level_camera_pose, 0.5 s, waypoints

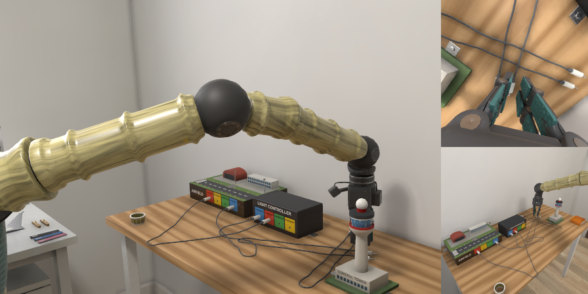R 350 544 1289, 0 100 1, 47 -1 88, 19. Camera 594, -1 21 98, 100 5 0
R588636572500600501547499588019

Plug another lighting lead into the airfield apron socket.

R587644572500600500547500588019
